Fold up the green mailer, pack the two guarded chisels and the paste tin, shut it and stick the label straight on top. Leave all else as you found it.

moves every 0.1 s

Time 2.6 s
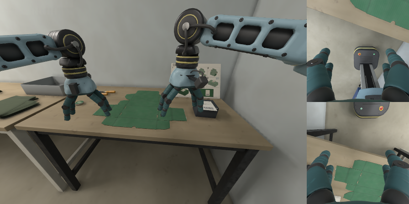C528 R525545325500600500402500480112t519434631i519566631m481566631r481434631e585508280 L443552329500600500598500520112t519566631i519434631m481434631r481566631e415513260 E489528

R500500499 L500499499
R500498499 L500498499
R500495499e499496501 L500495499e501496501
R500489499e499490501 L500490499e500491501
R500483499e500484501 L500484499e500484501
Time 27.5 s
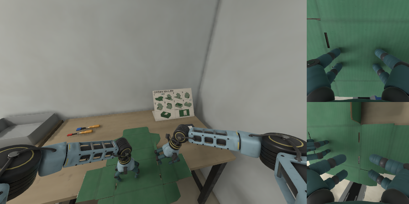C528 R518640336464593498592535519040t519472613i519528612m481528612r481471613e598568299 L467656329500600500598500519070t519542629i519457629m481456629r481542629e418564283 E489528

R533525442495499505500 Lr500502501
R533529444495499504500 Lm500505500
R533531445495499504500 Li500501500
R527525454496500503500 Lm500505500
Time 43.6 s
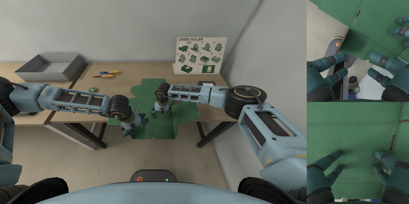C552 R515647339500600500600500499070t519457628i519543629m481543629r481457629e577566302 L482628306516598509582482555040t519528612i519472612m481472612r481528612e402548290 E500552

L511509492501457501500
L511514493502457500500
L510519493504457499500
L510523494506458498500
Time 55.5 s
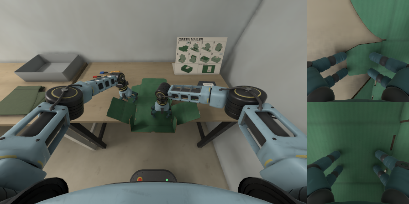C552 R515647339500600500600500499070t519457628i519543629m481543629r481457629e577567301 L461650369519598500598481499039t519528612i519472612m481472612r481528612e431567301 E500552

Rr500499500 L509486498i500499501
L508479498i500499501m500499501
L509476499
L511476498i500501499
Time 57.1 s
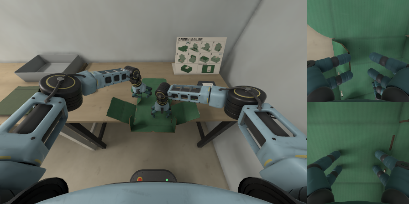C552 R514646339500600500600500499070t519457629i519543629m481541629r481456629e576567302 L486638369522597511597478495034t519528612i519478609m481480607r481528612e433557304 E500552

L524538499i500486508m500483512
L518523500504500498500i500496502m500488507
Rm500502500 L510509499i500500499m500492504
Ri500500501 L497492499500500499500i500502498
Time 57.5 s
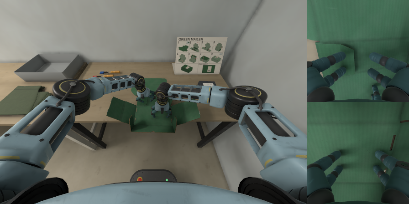C552 R515646339500600500600500499069t519458629i519543629m481543629r481457629e577566301 L492645368524596515597477494041t519528612i519471613m481467616r481528612e439562303 E500552

L486479500498500499500m500497500
L477469501496499499500m500499499
L472464500495500500500m500501498
L467464500493500500500
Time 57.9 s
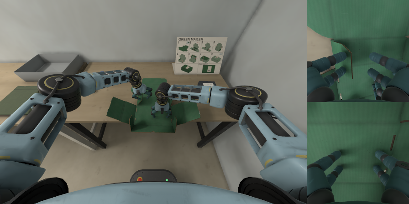C552 R515646339500600500600500499069t519458629i519543629m481543629r481457629e577566301 L485636368524596511597476496040t519528612i519472612m481468616r481528612e433557303 E500552

Rt500499500 L465465500491500500500m500503497
L473475500m500503497
L484486500495500500500
Ri500501500m500502501
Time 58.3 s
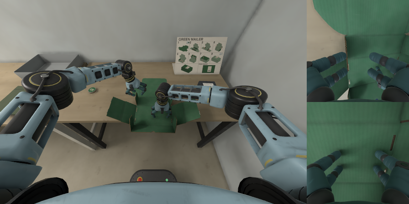C552 R515646339500600500600500499069t519458629i519543629m481543629r481457629e577566301 L478629368525597505597475498040t519528612i519472612m481471613r481528612e428554302 E500552

Ri500500499
Rt500499500i500500499
Ri500500501
Rt500498500i500500501
R502505498 L500500499501500501500t500497497i500503497m500503497r500497497
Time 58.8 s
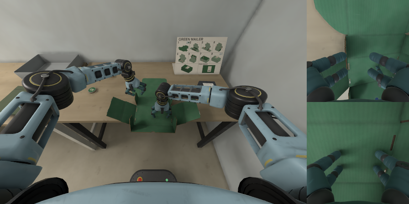C552 R515646339500600500600500499069t519458629i519543629m481543629r481457629e577566301 L477628368525597503597475498040t519528612i519472612m481472612r481528612e428554302 E500552

R499498498r500499500 L496504499504499506500t500498499i500503499m500503499r500497499
R493491497 L492508499507499512500t500493497i500511495m500511495r500489495
R482489495m500502500e487493504 L489511498509498516500t500497498i500503498m500503498r500497498
R471490493500501500500t500501500m500500499 L488513497510499517500t500498499i500502499m500502499r500497499
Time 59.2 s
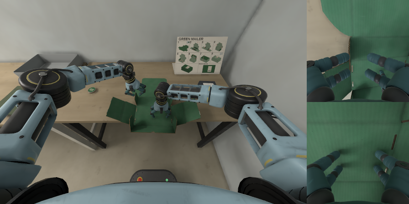C552 R513645337500600500600500499071t519456629i519543629m481544630r481457629e576565301 L475630368515598509599485498027t519523609i519479609m481479609r481521609e427551301 E500552

R466497492m500499499r500501500 L490513496509499514500t500497499i500503499m500503499r500497499
R469504493 L493515497506499511500t500492496i500512494m500512494r500488494
R479511496m500499500 L497515498t500497498i500504498m500504498r500496498
R489515498 L499516499t500493497i500510495m500510495r500491496
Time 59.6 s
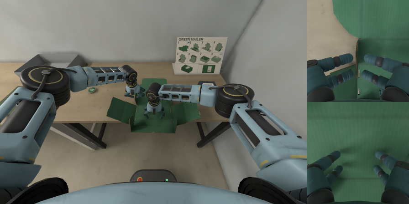C552 R503645336501600499600499498070t519457629i519543629m481543629r481457629e567566302 L472635368501599517600499498016t519518607i519485606m481485606r481514605e429550302 E500552

R496513499 L500516499t500502502i500495503m500495503r500506503e508508501
L500515499
Ri500499500r500499500 L500511499r500507504
R501508499500500500500i500498500 L500507500
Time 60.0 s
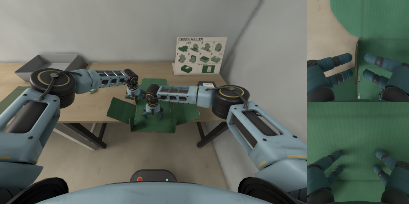C552 R502647337500600500600500498070t519458629i519544629m481543629r481458629e565567303 L472640368500599517600500498021t519519609i519482608m481482608r481519608e431553303 E500552

hold
Rr500498500
Rt500498501i500497500r500498501
Rm500499501
Rr500497501
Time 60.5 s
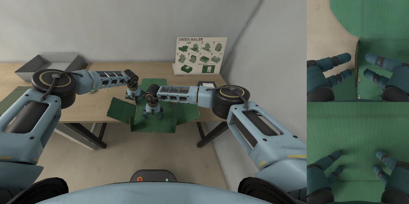C552 R502647337500600500600500498070t519458629i519544629m481543629r481458629e566567303 L472641368500599517600500498022t519519609i519481609m481480609r481520609e431553303 E500552

hold
Rt500498500i500497500 L499500501
hold
Rm500499501
Ri500498501
Rt500497500r500497500
hold
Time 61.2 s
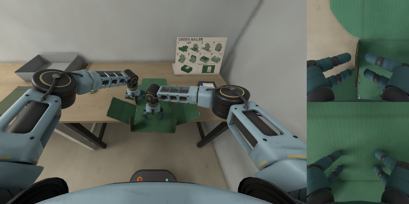C552 R502647337500600500600500498069t519457629i519542629m481543629r481458629e566567303 L471641369500599517600500498023t519519609i519481609m481480609r481520609e431554303 E500552

Rr500496501
Lt500495500i500505500m500505500r500495500
hold
Lt500495500r500495500
Ri500499500 Lt500495500i500505500m500505500r500495500
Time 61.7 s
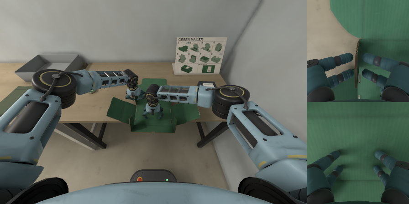C552 R502647337500600500600500498071t519455629i519542629m481543629r481458629e566567303 L471641369500599517600500498014t519515609i519485609m481485609r481515609e431554303 E500552

Rt500501500 Lt500495500i500505500m500505500r500495500
Lt500495500r500495500
Lt500495500i500505500m500505500r500495500
Rr500495500 Lt500495500i500505500m500505500r500495500
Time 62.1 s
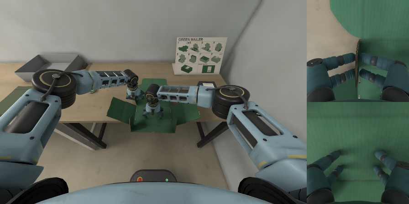C552 R502647337500600500600500498071t519455629i519543629m481543629r481458629e566567303 L471641369500599517600500498003t519509609i519490609m481490609r481510609e431553303 E500552

Rt500501500 Lt500495500i500505500m500505500r500495500
Rt500502500 Lt500500499i500501500m500500499r500499500
Ri500499501 Lt500495495i500508493m500508493r500492493
Lt500491491i500515486m500515486r500485486
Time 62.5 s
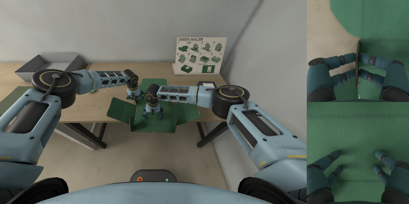C552 R502647337500600500600500498071t519456629i519543629m481543629r481458629e566567303 L471641369500599517600500498000t519506608i519492609m481492608r481507609e431553303 E500552

Rt500503501r500494501 Lt500487488i500519480m500519481r500482480
Li500518482m500517483r500483482
Lt500489490i500517483m500517484r500483483
Rt500503500 Lt500489491
Rr500493500
Rm500498500
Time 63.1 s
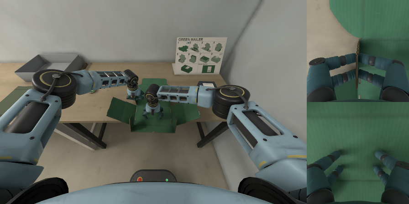C552 R502647337500600500600500499069t519457629i519543629m481543629r481458629e566567303 L471641368500598517600500498000t519506607i519493608m481494607r481506608e431554303 E500552

Rt500503500
Ri500499500r500493500
hold
Rt500502500r500492500
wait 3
Rm500497501r500495500 L500498499
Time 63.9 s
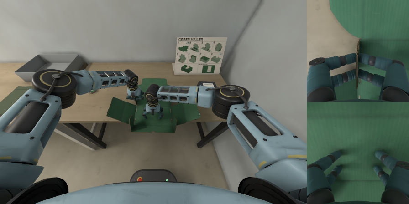C552 R502647337500600500600500498069t519458629i519543629m481543629r481455629e566567303 L471641368500598517600500498000t519506607i519493608m481494607r481506608e431554303 E500552

Rr500496500
Rr500497500
hold
Rr500499501
Rr500500501 L500498500500500500500
Rt500501501r500501501 Lt500490493m500503500r500496500
Rm500496501 Lm500489505r500511505
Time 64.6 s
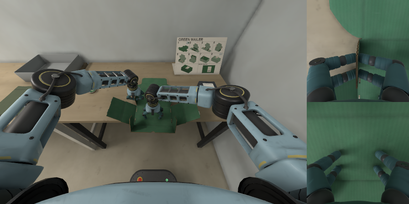C552 R502647336500600500600500498069t519458629i519543629m481544629r481454629e566567303 L471641368500598517600500498000t519506608i519493608m481493609r481507609e431553303 E500552

Rr500502500 Lm500487507r500513507
Lm500487507r500513507
Rt501500500i500498501r500503500 Lm500486505r500510505
Rt501500500r500503500 Lm500490504r500505504
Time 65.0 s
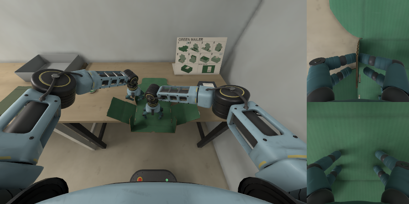C552 R502647337500600500600500498069t519458629i519543629m481544629r481454629e566567303 L471641368500598517600500498000t519506608i519493608m481480615r481519616e431553303 E500552

Rt500499500m500495501r500504500 Lt500489492m500493504r500503504
Lm500496504r500502504
Rr500505500
hold
Ri500498500r500506500
Rm500495500
hold
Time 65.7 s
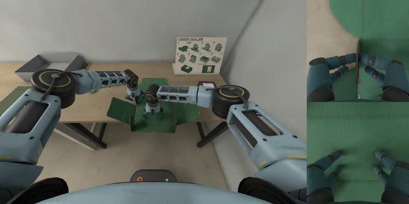C552 R502647337500600500600500498069t519457629i519543629m481543629r481457629e566567303 L471641368501598517600500498000t519506608i519493608m481472620r481523620e431553303 E500552

hold
L500497496
L500494492
Rr500505501 L501491488
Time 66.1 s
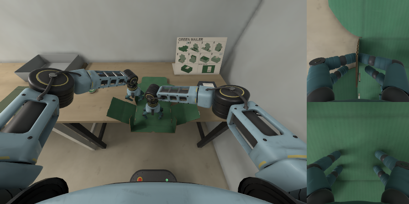C552 R502647336500600500600500498069t519457629i519543629m481543629r481457629e566567303 L471640367500598518600500498000t519506608i519493608m481472620r481523620e430552303 E500552

Rm500494501 L502490485
L502490483499500500500
L502491481
Rt500499501 L502492478
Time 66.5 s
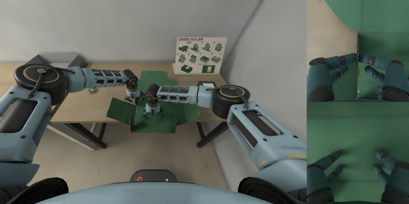C552 R502647336500600500600500499069t518458629i519543629m481543629r481457629e566567302 L472637362500598517600500499000t519506608i519493608m481472620r481523620e427549302 E500552

L501493476
L501495474498500500500
L500497474
L500500473
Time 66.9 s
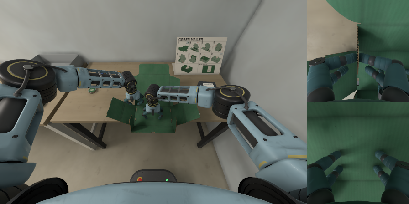C552 R502647336500600500600500499069t518457629i519543629m481543629r481458629e566567303 L472635355501599517600500499000t519506608i519493608m481472620r481523620e423545300 E500552

L500503474
Rt500498500m500493500 L500506474
L500508475498500500500
Rr500503500 L499510476e491505497
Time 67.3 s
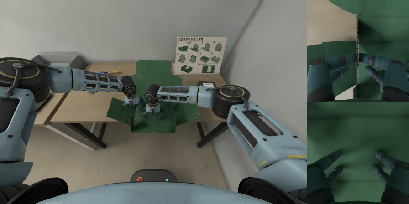C552 R502647336500600500600500499069t518457629i519542629m481543629r481457629e566567303 L472637348501599516600500499000t519506608i519493607m481472620r481523620e420543299 E500552

R501506499 L500512478e491508497
R501496496t501499500 L500513480
R501483492i500499500 L499514482
R500469485502501500500 L499515484498501501500
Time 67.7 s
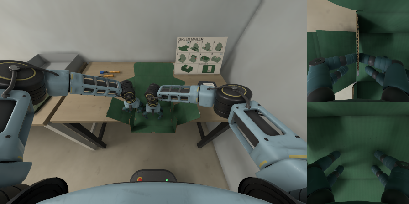C552 R502644335500600500600500498069t519456629i519541629m481538629r481460629e567566302 L472639342501599516600499499000t519506608i519494607m481472620r481523620e417544298 E500552

R500459478506501500500i500501500m500502500r500499500 L500514485
R500458467512500500500t499501500m500505500r500498500 L500511489
R498461456517500499500r500497500 L500508494498500500500
R493472446520501499500i500501500
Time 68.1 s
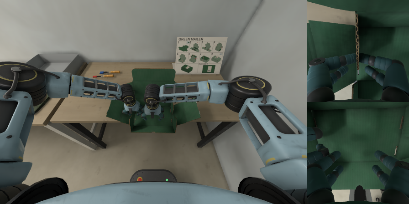C552 R501631325500599514600500498069t518457629i519542629m481541629r481458629e573559303 L472642339501599515600500498000t519506608i519494607m481472620r481523620e417545298 E500552

R487484439520502499500m500502500
R481498437520503499500 L500504498
R478508436519503499500
R475514437518503499500
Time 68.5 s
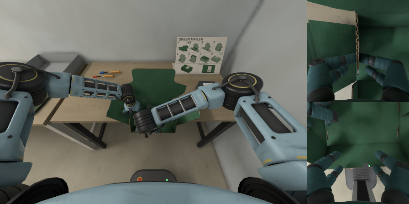C552 R496630306503593536600499495069t518457629i519542629m481542629r481457629e567557304 L472642339501599515600500498000t519506608i519494607m481472620r481523620e417545298 E500552

R475517441517504499500
R475523458513503500500
R477529479510502500500
R480533500
